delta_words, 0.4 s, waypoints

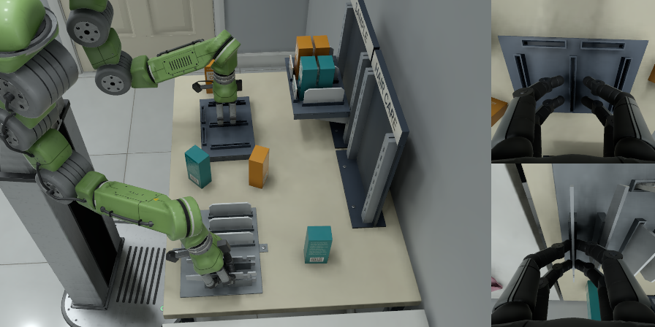R -58 1099 556, 31 95 -1, -6 4 100, 0, tips 18 -7 146, 18 8 146, -18 7 146, -18 -7 146. L -66 1095 1077, -1 100 0, -9 0 100, 28, tips 18 22 147, 18 -22 147, -18 -22 147, -18 22 147. Base. Camera 1158, -1 78 63, 100 1 0

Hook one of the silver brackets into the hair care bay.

R right 5 up 46 away 5 tipaway 0t500508496i500487494m500485493r500516493 L right 0 open 1i500500500m500500500r500500500 B500500500
